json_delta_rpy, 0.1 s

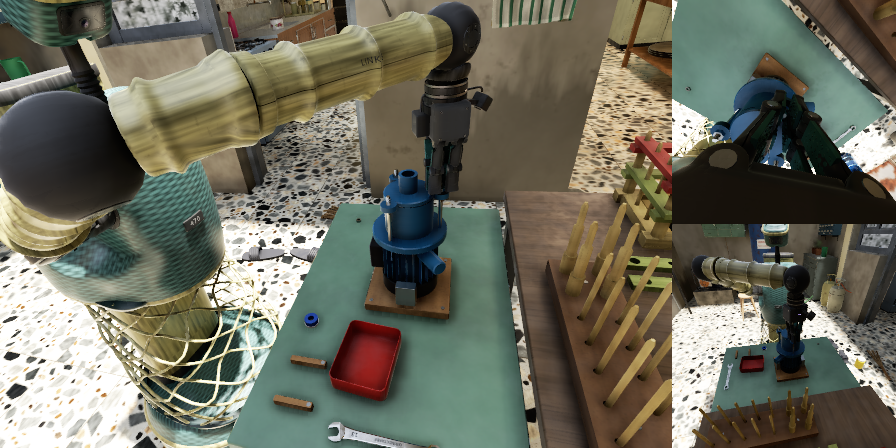R 772 90 266, 0 0 -100, 51 -86 0, 8. Camera 891 -493 597, -42 71 -57, 89 43 -13

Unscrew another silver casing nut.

{"arm": {"position": {"x": 0.0, "y": 0.2, "z": 0.3}, "rotation": {"roll": 0.0, "pitch": 0.1, "yaw": -0.2}, "grip": 0.16}}
